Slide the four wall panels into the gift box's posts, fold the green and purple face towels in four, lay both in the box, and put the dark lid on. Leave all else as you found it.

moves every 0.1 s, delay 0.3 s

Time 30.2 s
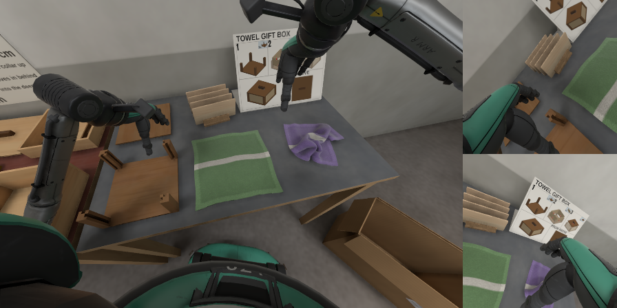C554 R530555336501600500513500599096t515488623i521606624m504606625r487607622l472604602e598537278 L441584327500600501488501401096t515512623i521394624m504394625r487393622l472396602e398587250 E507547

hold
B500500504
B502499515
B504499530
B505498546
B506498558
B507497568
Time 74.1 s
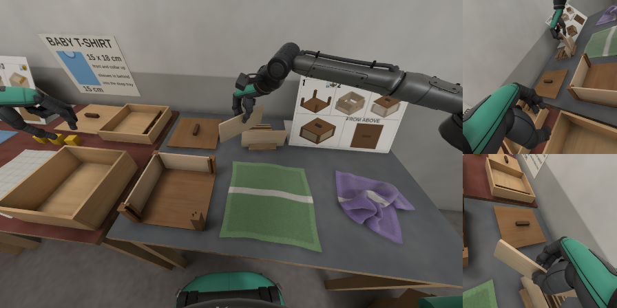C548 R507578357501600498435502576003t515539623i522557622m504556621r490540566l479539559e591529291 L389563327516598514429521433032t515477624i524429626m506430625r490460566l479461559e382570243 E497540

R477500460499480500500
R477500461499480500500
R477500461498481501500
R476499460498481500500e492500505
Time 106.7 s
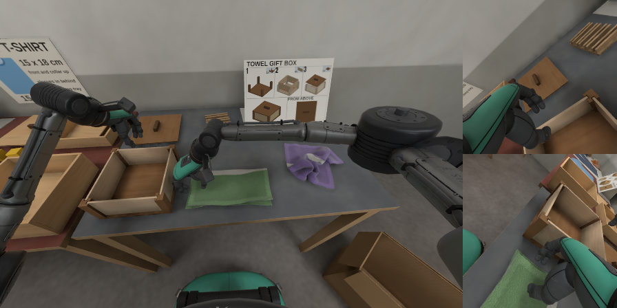C548 R469612315513599501401513493043t515518624i524575626m507576625r490541566l479539559e566546299 L418586345500600500509500400032t515477624i523429625m506429625r490460566l479461559e394581252 E497540

R496510512500504500500
R498517508e495506500
R499519503
R500515501
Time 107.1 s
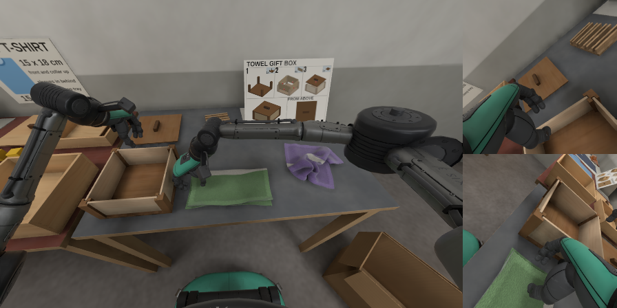C548 R468613318514599500401514497043t515518624i524575626m507576625r490541566l479539559e565546300 L418586345500600500509500400032t515477624i523429625m506429625r490460566l479461559e394581252 E497540

R500509500
hold
hold
hold
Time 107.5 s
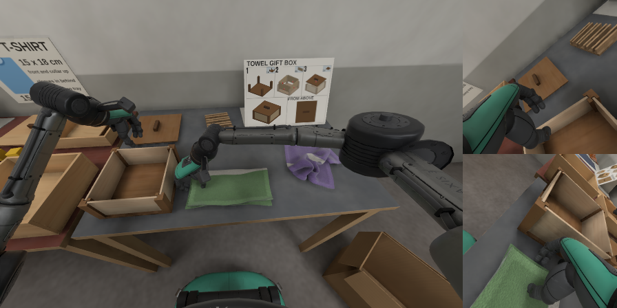C548 R467619319513599500401513497042t515518624i524574625m507576625r490541566l479539559e563549300 L418586345500600500509500400032t515477624i523429625m506429625r490460566l479461559e394581252 E497540

R502504500t500503500i500498500m500498500
Rt500505500i500496500m500496500
hold
Rt500505500i500496500m500496500
Rt500505500i500496500m500496500
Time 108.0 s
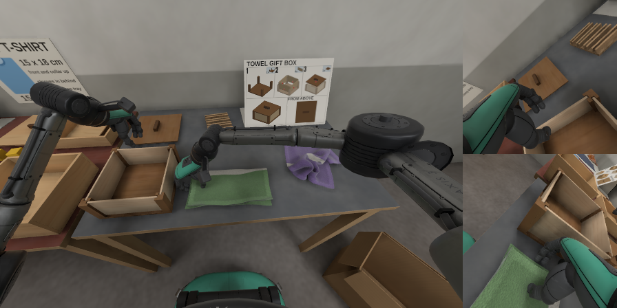C548 R467619319513599500401513497041t515519624i524574625m507575625r490541566l479539559e563549299 L418586345500600500509500400032t515477624i523429625m506429625r490460566l479461559e394581252 E497540

Rt500505500i500496501m500496501
Rt500505500m500496501
Rt500505500i500495500m500495500
Rt500505500i500493500m500494500
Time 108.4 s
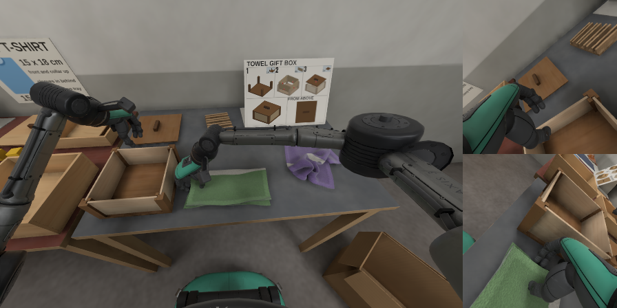C548 R467619319513599500401513497032t515523625i524571625m507570625r490541566l479539559e563549299 L418586345500600500509500400032t515477624i523429625m506429625r490460566l479461559e394581252 E497540

Rt500506500i500493500m500494500
Rt500506500i500494500m500495500
Rt500506499i500493499m500494499
Rt500507499i500493499m500494499
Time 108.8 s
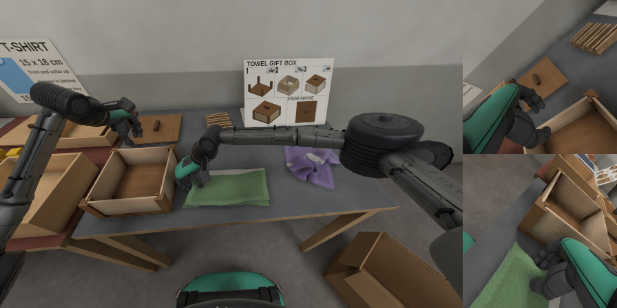C548 R467619319513599500401513498022t515528625i524565626m507564626r490541566l479539559e563549299 L418586345500600500509500400032t515477624i523429625m506429625r490460566l479461559e394581252 E497540

Rt500505499i500494500m500494500
Rt500502499i500495500m500495500
Ri499494500m500494500
Ri499493499m499493499
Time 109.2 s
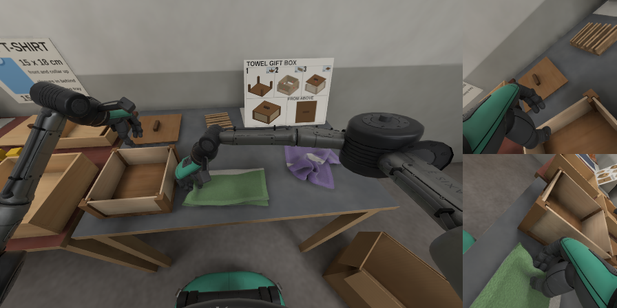C548 R468619319513599500401513497013t515530625i524558625m507559626r490541566l479539559e563549299 L418586345500600500509500400032t515477624i523429625m506429625r490460566l479461559e394581252 E497540

Ri499493499m499493499
Ri500493499m500493499
Ri500497499m500497498
Rt501510498i499496498m500495497r500500499
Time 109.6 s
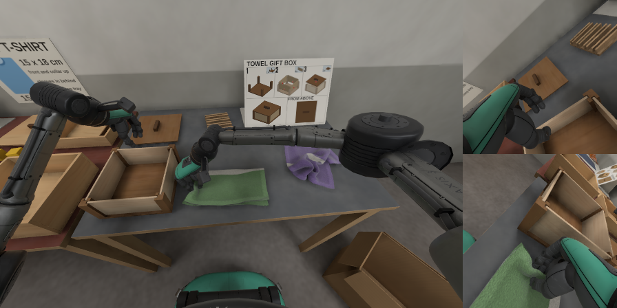C548 R468619319513599500401513497010t515529625i524553626m506554626r490541566l479539559e563549299 L418586345500600500509500400032t515477624i523429625m506429625r490460566l479461559e395581252 E497540

Rt501517496i498495498m499493496r500500497l501501498
Rt501521494i498494497m499491496
Rr500500497l501500497
Rr500500497l501500497
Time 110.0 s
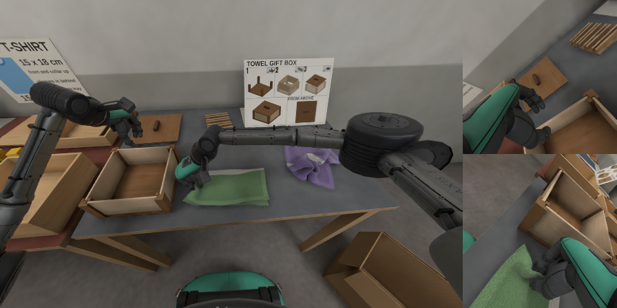C548 R468619319514599500401514497007t515528625i524548625m507551625r490541565l479539559e563549299 L418586345500600500509500400032t515477624i523429625m506429625r490460566l479461559e394581252 E497540

hold
Ri498494498r500500497l500500498
R502501500r500501497l500500498
R506494500l500500498
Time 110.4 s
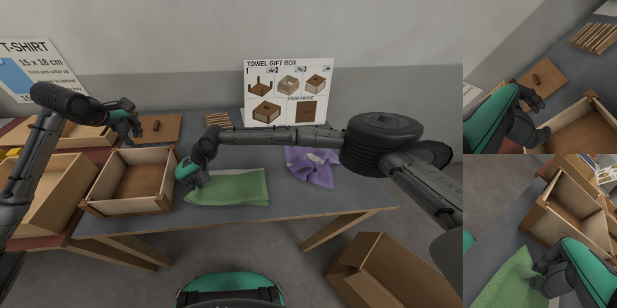C548 R468619319514599500401514498004t515529625i524547625m507549625r490540562l479539556e563549300 L418586345500600500509500400032t515477624i523429625m506429625r490460566l479461559e394581252 E497540

R511485500500500501500r500501497l500501498
R518472500500500502500
R525463501500500503500r500501498l500501499
R533461501500500503500l500501499e538482492
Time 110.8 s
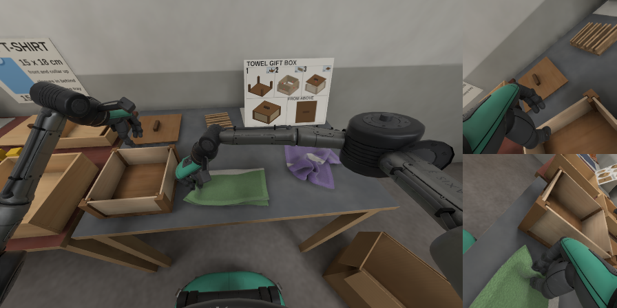C548 R469618319514599500401514498004t515530625i524548625m507549625r490541558l479539553e565547299 L418586344500600500509500400032t515477624i523429625m506429625r490460566l479461559e395581252 E497540

R539465501499500503500r500501499e543484487
R545474501499500503500l500501499e544489483
R549484501499500503500r499501499e545495478
R551498501499500503500e544502474
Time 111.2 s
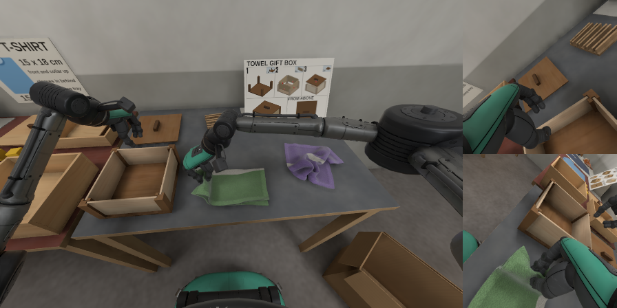C548 R478605320510599501401510498004t515530625i524548625m507550625r490542557l478541552e576543297 L418586345500600500509500400032t515477624i523429625m506429625r490460566l479461559e394581252 E497540

R551509502500500503500e540506472
R547519501500500502500e533508473 L500500500
R541523501499500502500e526508476
R534523501499500502500
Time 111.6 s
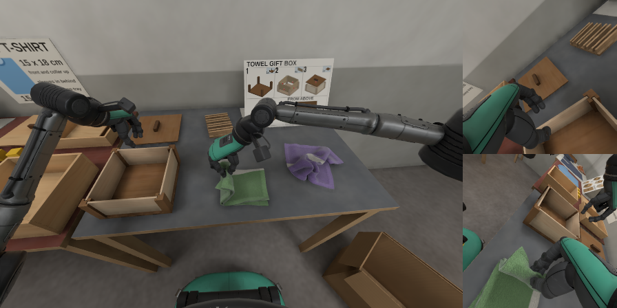C548 R499599320504600500400504498004t515530625i524548625m507550625r490543556l478542551e598541286 L418587345500600500509500400032t515477624i523429625m506429625r490460566l479461559e394581252 E497540

R529523501499500502500
R523520501
R517517501500500501500
R509510500
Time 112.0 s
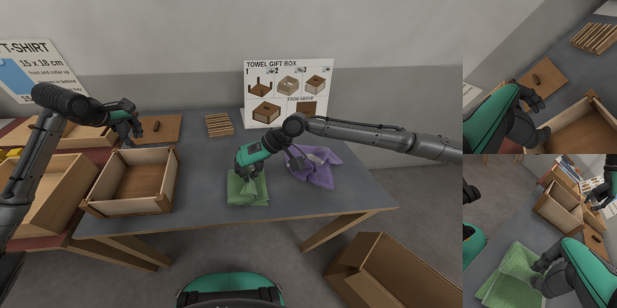C548 R515608320501600500400501498004t515530625i524548625m507550625r489543556l478542551e607545277 L418587345500600500509500400032t515477624i523429625m506429625r490460566l479461559e394581252 E497540

hold
hold
hold
hold
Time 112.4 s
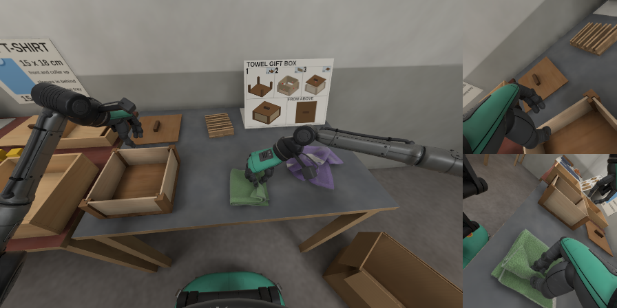C548 R521614321500600500400500498004t515530625i524548625m507550625r489543556l478542551e609546274 L418587345500600500509500400032t515477624i523429625m506429625r490460566l479461559e394581252 E497540

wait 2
Rt501511497i499501500m499500498r500499502l500499501
R500499500t500498499i501514502m500515500r500498506l501498506
Rt500488500i502524501m500524501r500499506l501498505
Rt500485500i501524499m500520500r500499508l501499507
Rt500487500i499516498m499514499
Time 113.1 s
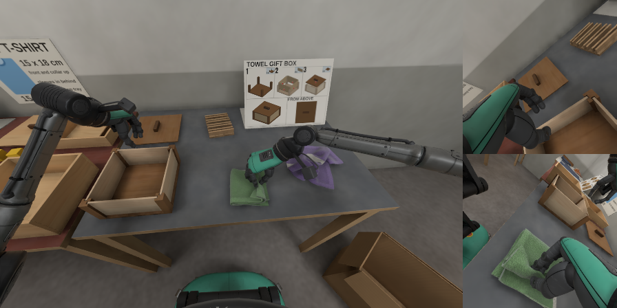C548 R521614320500600500400500498007t515532624i524553626m506554625r490542558l478540552e609546274 L418587345500600500509500400032t515477624i523429625m506429625r490460566l479461559e395581252 E497540

Rt500495500i498507499m500506499r500499503l501499502
Rt500499500r500499501l500500501
hold
Rt500501500
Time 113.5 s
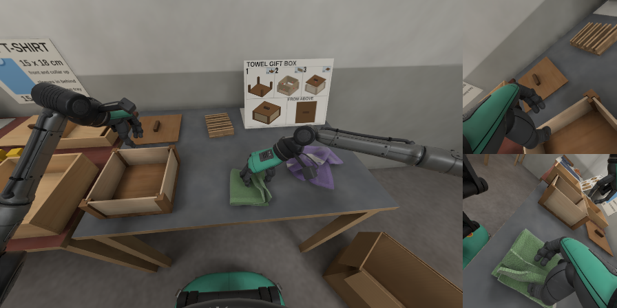C548 R521614321500600500400500498044t515517624i524576625m506575625r490541565l479539559e609546274 L418587345500600500509500400032t515477624i523429625m506429625r490460566l479461559e394581252 E497540

hold
R500499500
R501498500m500499500
R509496500
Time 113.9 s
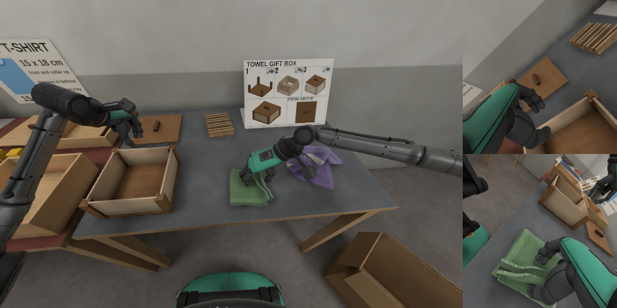C548 R521614321500600500400500498044t515517624i524576625m507576625r490540566l478539559e609546274 L418587345500600500509500400032t515477624i523429625m506429625r490460566l479461559e394581252 E497540

R517491500
R517477500
R511462500
R505452500
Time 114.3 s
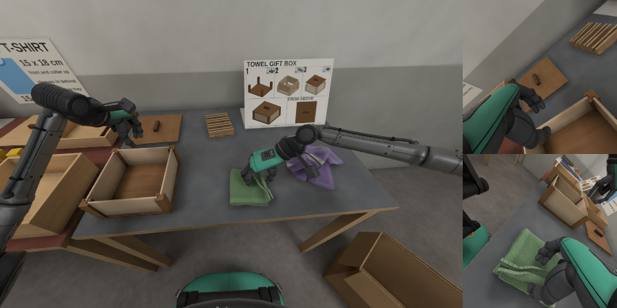C548 R525612320500600500400500498043t515518624i524576625m507575625r490540566l478539560e611545272 L418587345500600500509500400032t515477624i523429625m506429625r490460566l479461559e395581251 E497540

R502451500e504482498
R500459500
R500471500
R500484500
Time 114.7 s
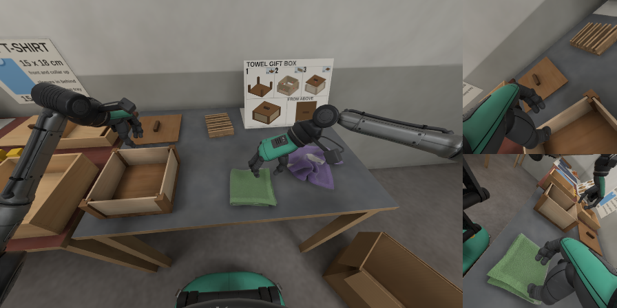C548 R527595321500600500400500498043t515518624i524576625m507575625r490540566l478539560e614540270 L418587345500600500509500400032t515477624i523429625m506429625r490460566l479461559e394581252 E497540

hold
hold
hold
hold
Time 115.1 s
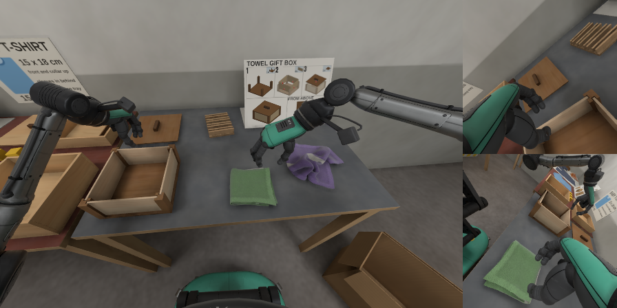C548 R527586321500600500400500498043t515518624i524576625m507575625r490540566l478539559e614537269 L418586345500600500509500400032t515477624i523429625m506429625r490460566l479461559e394581252 E497540

B500499499
B503493489
B509481471
B514468453
B517461444
B516461445
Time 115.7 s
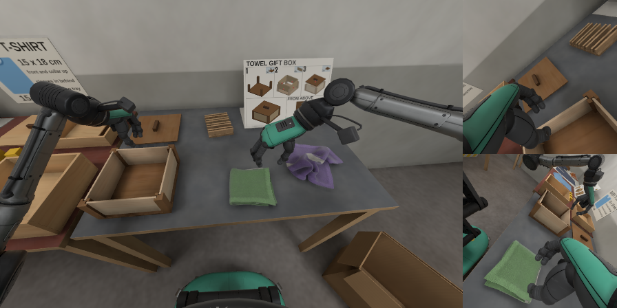C548 R528586321500600500400500498043t515518624i524576625m507575625r490540566l478539560e615537270 L418586345500600500509500400032t515477624i523429625m506429625r490460566l479461559e395581252 E497540

B513469455
B507483474
hold
hold
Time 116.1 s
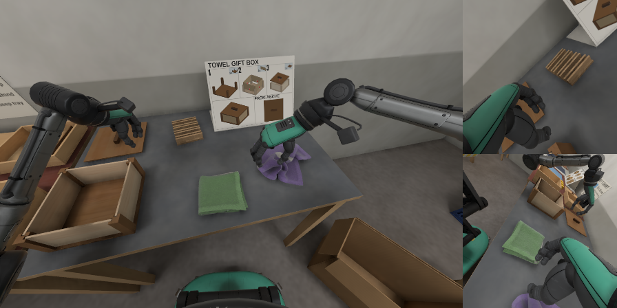C548 R527587320500600499400500498043t515518624i524576625m507575625r490540566l478539560e613537268 L418586344499600500509500400032t515477624i523429625m506429625r490460566l479461559e393581251 E497540

L495501499500500499500
L501500501
hold
hold
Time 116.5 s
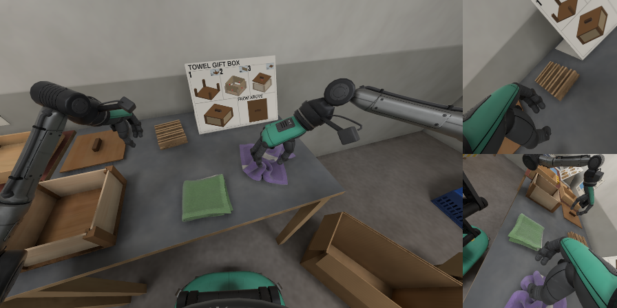C548 R528586321500600500400500498043t515518624i524576625m507575625r490540566l478539560e615537270 L418586345500600500509500400032t515477624i523429625m506429625r490460566l479461559e395581252 E497540

hold
hold
hold
hold
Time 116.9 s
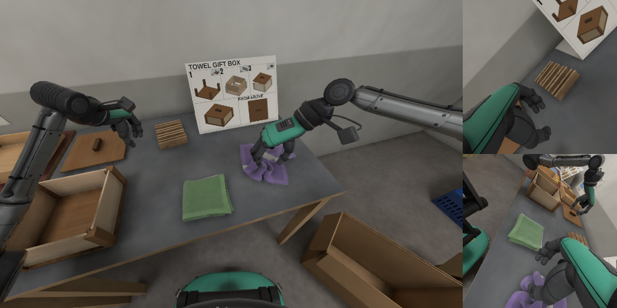C548 R527587321500600500400500498043t515518624i524576625m507575625r490540566l478539560e613537269 L418586345500600500509500400032t515477624i523429625m506429625r490460566l479461559e394581252 E497540

hold
Le489489498
Le479479495
Le475473495
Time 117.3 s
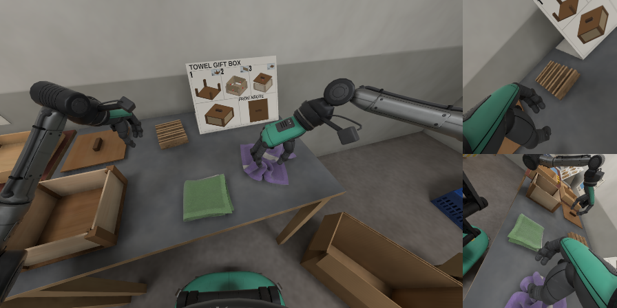C548 R527587321500600500400500498043t515518624i524576625m507575625r490540566l478539560e614537269 L418586345500600500509500400032t515477624i523429625m506429625r490460566l479461559e394581252 E497540

Le478473495
Le482476496
hold
hold
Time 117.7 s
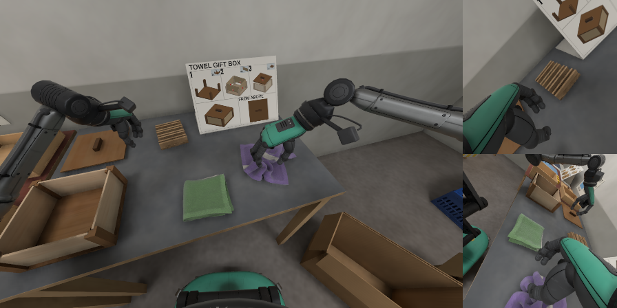C548 R527587321500600500400500498043t515518624i524576625m507575625r490540566l478539560e614537270 L418586345500600500509500400032t515477624i523429625m506429625r490460566l479461559e388574250 E497540

hold
R504499505500503500500t500501500i500499500 L511500503
R510500510500507500500t500505500i500495500m500496500 L523500506
R516500517500512500500 L538500509
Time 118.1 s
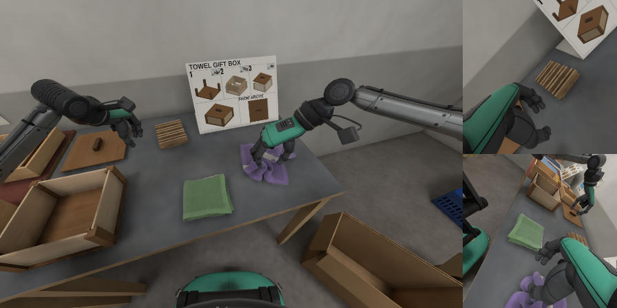C548 R527587321500600500400500498043t515518624i524576625m507575625r490540566l478539560e614537270 L418586345500600500509500400032t515477624i523429625m506429625r490460566l479461559e383568249 E497540

R520500522500516501500i500495500m500496500 L548499512500499500500
R523499525501518501500t500503500i500498500m500499500 L554499514
R524500527501519501500t500501500m500499500 L556499514
R524500527501519500500t500503500i500498500m500499500 L556499514
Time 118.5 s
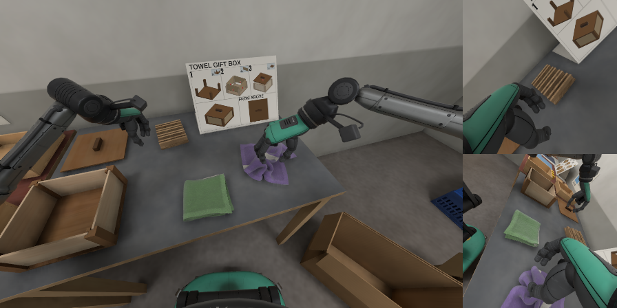C548 R532586325500600500400500510036t515522624i524572625m507572625r490540566l478539560e615537267 L429586347500600500509500400032t515477624i523429625m506429625r490460566l479461559e391572258 E497540

R524500526500519500500t500508498i500495499m499496499r500501498l501500498 L556500514
R523501525500519500500t499500500i501500500m500500501r500501500l501500500 L555500514500499500500e537498529
R522503524501519500500t500498500i500502500r500500501 L555500514
R521507523501519500500l500500501 L555499514
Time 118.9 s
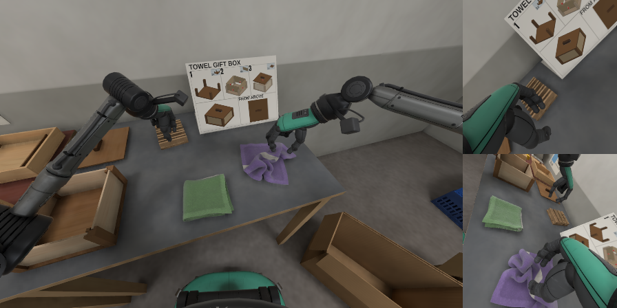C548 R542587336499600501407499536031t515524624i524570625m507571625r490540566l478539559e617537264 L451586353500600500510500400032t515477624i523429625m506429625r490460566l479461559e405574272 E497540

R520510522501518501500 L556500513
R518513520501518501500 L556500513501499500500
R517516518501519500500 L555501514
R515519517500519500500e499500502 L552505513
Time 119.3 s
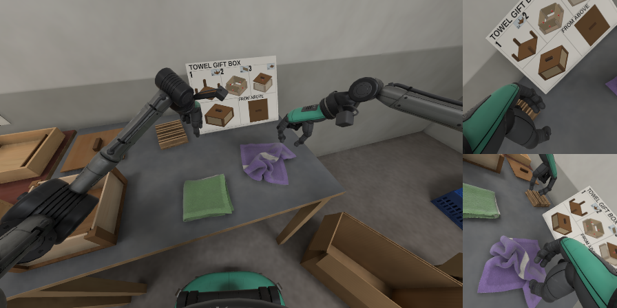C548 R551589346499600501419498559032t515524624i524570625m507571626r490540566l479539559e618537263 L474586359500600499511499401032t515477624i523429625m506429625r490460566l479461559e422572282 E497540

R514521516500519500500 L548510512
R512523514501518500500 L542518511
R510524511501517500500 L537524509500499500500e527491504
R507521508501513500500 L530529507e518489505
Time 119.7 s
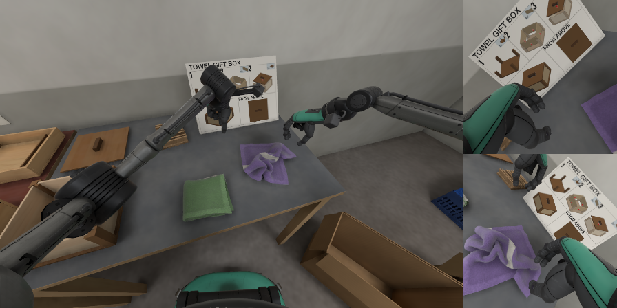C548 R557595353498600502435497576032t515524624i524571625m507571626r490540566l479539560e617538263 L493587364500600499512499401032t515477624i523429625m506429625r490460566l479461559e436569287 E497540

R505515506501510500500 L524531506e513489504
R502509503 L517529504e509492502
R501503501500502500500 L511523503501499499500e507493501
R500500499 L506514501e503497501
